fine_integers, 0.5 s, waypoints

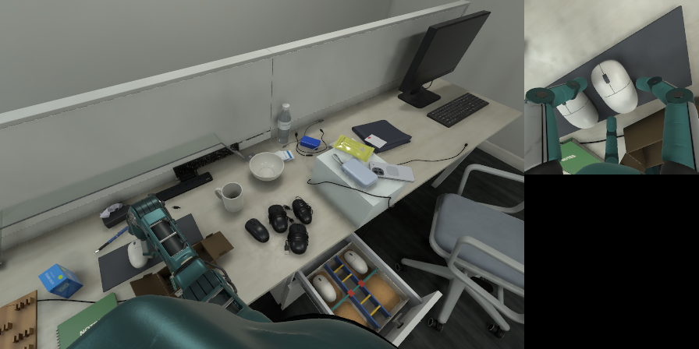R 106 540 790, 0 0 -100, 25 -97 0, 84, tips 0 -50 152, 43 25 153, -44 25 153. Base. Head 41 49. Camera 89 51 1515, 49 43 -76, 66 -75 0
10622,53961,79012,31164,3895,-29,8366,0,-4999,15221,4328,2499,15255,-4367,2521,15267,0,0,0,7178,8582

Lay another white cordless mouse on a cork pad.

10623,53849,76899,31182,3888,-27,8372,0,-4949,15293,4300,2473,15257,-4385,2543,15270,-2,-1,-2,7170,8585
